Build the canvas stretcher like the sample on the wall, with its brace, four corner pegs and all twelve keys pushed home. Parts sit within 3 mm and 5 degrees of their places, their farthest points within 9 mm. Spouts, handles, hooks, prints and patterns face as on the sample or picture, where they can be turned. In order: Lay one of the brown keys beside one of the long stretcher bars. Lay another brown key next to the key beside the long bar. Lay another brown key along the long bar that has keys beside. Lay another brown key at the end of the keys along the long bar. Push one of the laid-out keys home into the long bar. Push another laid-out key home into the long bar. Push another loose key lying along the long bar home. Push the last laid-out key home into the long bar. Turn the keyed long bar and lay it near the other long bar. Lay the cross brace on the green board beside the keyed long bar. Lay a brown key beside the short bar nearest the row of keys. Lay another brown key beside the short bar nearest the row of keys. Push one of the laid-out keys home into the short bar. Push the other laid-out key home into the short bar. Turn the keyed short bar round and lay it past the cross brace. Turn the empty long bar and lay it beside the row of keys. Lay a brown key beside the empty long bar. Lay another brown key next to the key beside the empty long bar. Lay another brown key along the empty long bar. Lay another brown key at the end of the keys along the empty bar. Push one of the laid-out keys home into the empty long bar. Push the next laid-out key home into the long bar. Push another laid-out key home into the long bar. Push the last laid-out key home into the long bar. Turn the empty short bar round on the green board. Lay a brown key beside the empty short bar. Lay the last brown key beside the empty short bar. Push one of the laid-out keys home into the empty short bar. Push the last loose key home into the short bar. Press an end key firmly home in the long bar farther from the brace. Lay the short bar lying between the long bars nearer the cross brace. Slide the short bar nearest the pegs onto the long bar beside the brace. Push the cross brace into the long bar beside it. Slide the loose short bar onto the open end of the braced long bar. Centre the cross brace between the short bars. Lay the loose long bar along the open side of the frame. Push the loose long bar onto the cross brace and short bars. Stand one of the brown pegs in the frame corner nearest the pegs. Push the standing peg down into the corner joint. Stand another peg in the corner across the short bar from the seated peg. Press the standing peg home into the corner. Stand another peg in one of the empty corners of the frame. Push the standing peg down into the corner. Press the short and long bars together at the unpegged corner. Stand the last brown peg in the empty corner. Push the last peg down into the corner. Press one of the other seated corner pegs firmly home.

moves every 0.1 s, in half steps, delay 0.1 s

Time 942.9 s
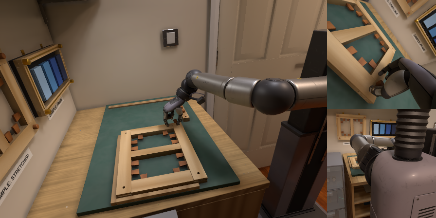C527 R502598407500600500401500485019t513517604i512560605m505537562r492534555e563548350

R501494499t499506499
R501488499
R501482499t499506499
R501480499
hold
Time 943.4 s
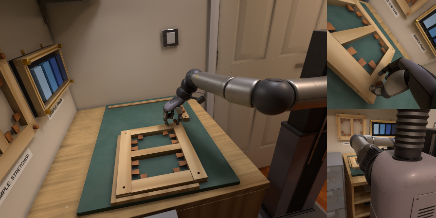C527 R502597407500600500401500485017t513519604i512560605m505537562r492534555e563547350

hold
hold
hold
Rt500498500
Rt500495501i501504501m500500504
Rt499487502i502513502m499501518
